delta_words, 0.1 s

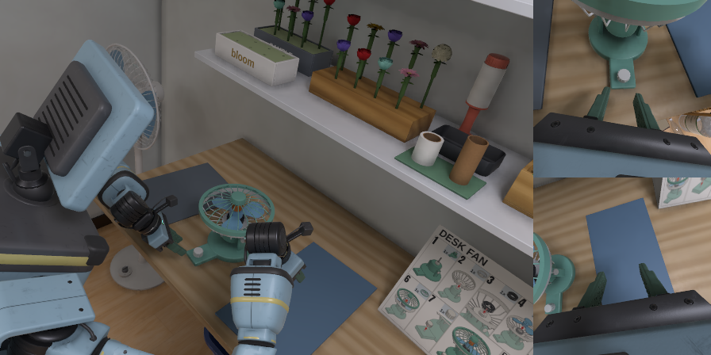R 173 782 721, 41 82 39, 70 0 -72, 58. L -122 899 878, 59 78 24, 37 0 -93, 42. Base. Camera 967, 8 58 81, 99 -14 0

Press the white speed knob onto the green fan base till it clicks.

R right 0 tipaway 0 L left 17 up 9 near 7 tipaway 0
